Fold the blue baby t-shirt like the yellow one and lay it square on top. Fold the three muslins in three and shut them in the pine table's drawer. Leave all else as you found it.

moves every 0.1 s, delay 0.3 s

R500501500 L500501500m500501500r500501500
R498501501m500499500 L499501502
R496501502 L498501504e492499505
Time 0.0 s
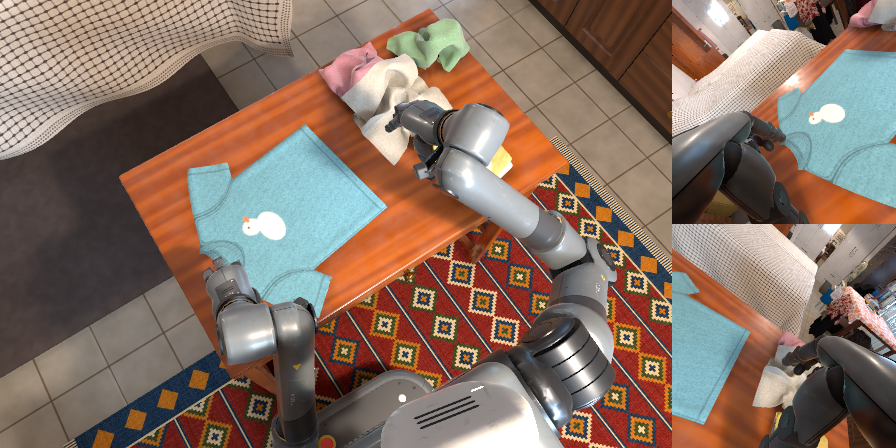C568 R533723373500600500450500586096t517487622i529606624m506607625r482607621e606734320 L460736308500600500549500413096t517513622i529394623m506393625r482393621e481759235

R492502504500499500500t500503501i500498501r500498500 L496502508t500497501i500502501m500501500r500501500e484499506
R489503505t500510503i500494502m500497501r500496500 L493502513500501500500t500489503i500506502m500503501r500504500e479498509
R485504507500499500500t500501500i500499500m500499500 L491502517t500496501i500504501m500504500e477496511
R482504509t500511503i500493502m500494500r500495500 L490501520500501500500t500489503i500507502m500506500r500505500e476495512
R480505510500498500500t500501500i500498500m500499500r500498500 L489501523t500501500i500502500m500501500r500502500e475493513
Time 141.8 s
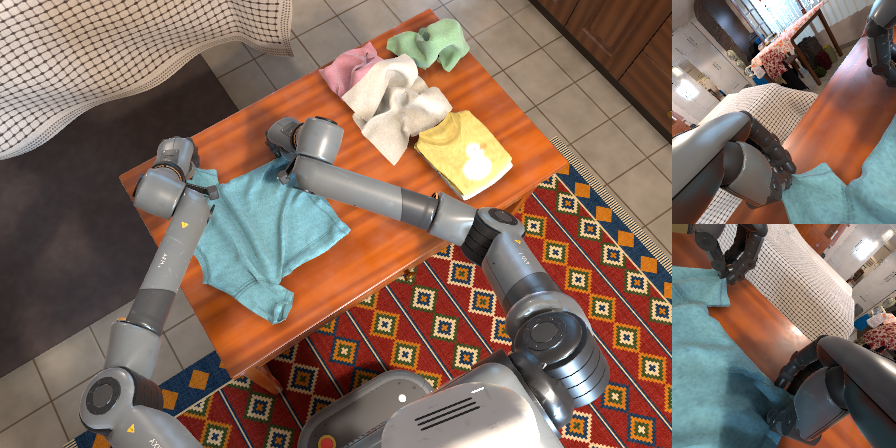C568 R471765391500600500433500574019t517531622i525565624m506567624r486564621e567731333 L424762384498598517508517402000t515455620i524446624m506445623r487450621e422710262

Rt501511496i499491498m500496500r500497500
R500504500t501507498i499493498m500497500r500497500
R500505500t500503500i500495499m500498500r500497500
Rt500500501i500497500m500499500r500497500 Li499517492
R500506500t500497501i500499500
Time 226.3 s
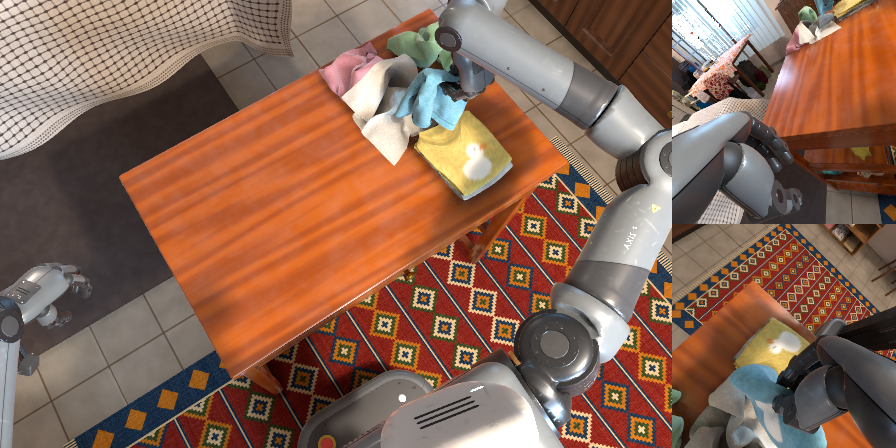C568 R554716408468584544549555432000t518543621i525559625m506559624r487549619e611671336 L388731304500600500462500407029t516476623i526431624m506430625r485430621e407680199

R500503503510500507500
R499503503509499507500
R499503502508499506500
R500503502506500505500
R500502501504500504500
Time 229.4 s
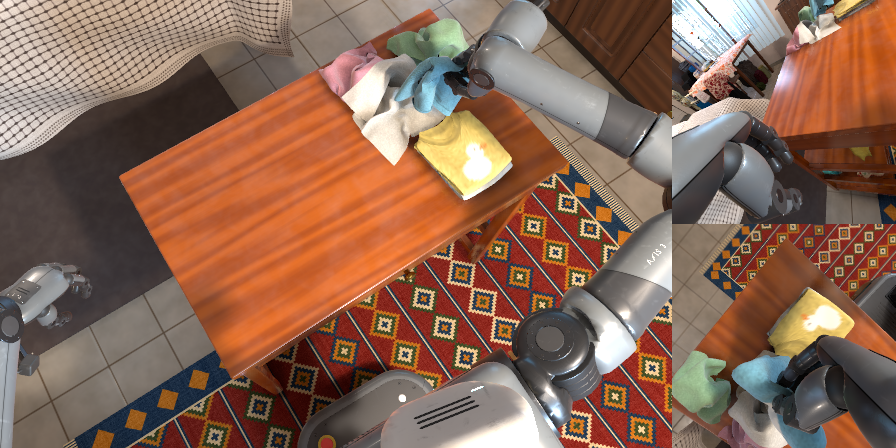C568 R557719417454558567532582452000t518543621i525559625m506558623r487549619e623669325 L388731304500600500462500407029t516476623i526431624m506430625r485430621e407680199

R505506502501502500500
R504507499500502500500
R505507494
R507507490500501500500
R507507487
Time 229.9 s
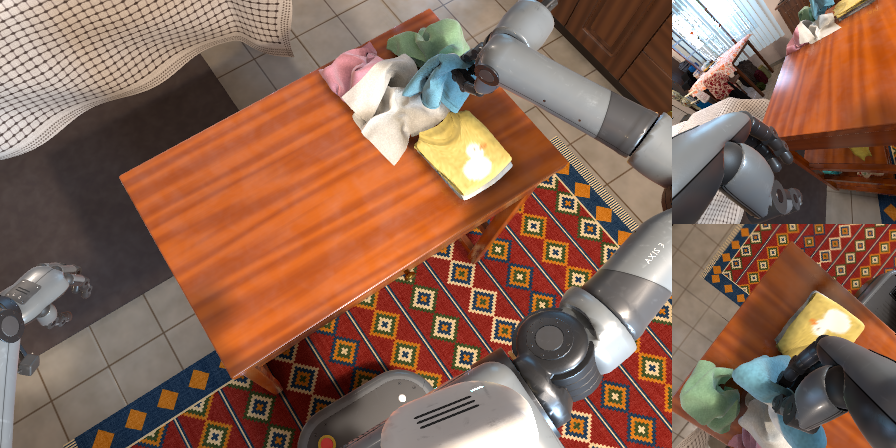C568 R561722420456557569531582452000t518543621i525559625m506558623r487549619e623670325 L388731304500600500462500407029t516476623i526431624m506430625r485430621e407680199

R507506487500501500500
R506505487
R505505487499500500500
R503504487
R503504487
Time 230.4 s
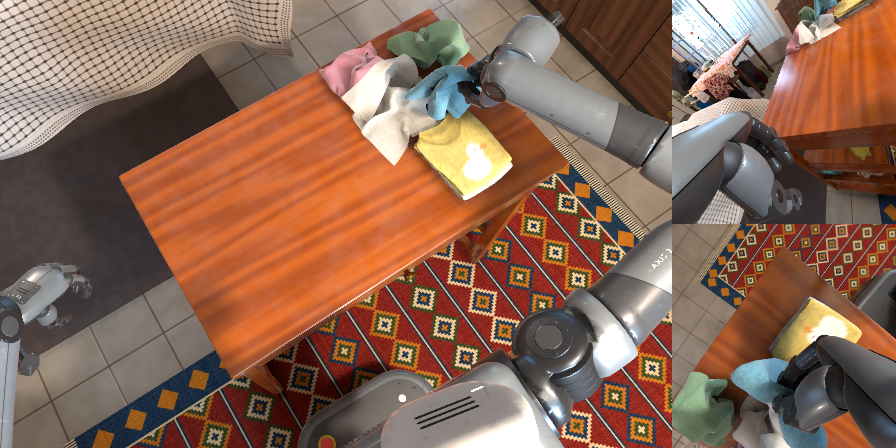C568 R565725415458557570530582451000t518543621i525559625m506558623r487549619e626667321 L388731304500600500462500407029t516476623i526431624m506430625r485430621e407680199

R503505487499500499500
R503505487
R502505487
R503506488499500500500
R503507488
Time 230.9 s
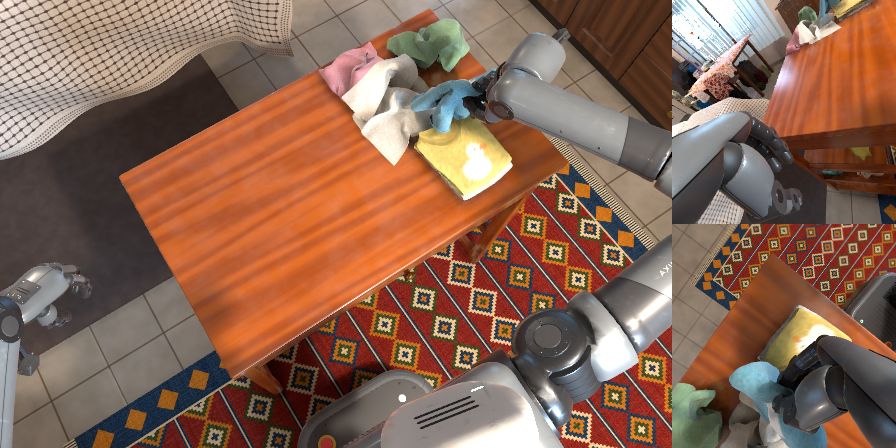C568 R567727408458559570530581450000t518543621i525559625m506558623r487549619e629664316 L388731304500600500462500407029t516476623i526431624m506430625r485430621e407680199

R503507488
R503507488499500499500
R503508488
R502509489499499500500
R502508490499500500500
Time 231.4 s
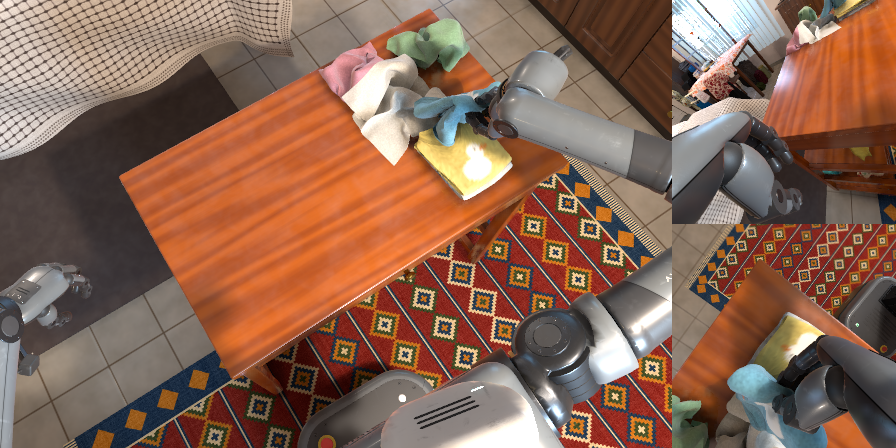C568 R568730401459559569530580449000t518543621i525559625m506558623r487549619e631662311 L388731304500600500462500407029t516476623i526431624m506430625r485430621e407680199

R501507491499500499500
R502506493
R501505495
R501504497
hold
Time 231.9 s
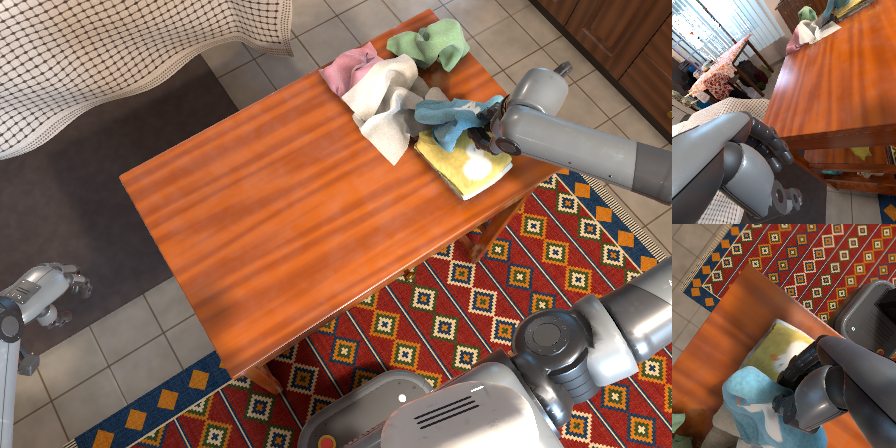C568 R569734395459561568532579448000t518543621i525559625m506558623r487549619e631660309 L388731304500600500462500407029t516476623i526431624m506430625r485430621e407680199

R500501499
hold
hold
R499501499499499500500
R497501498499498500500
R496500496500496500500
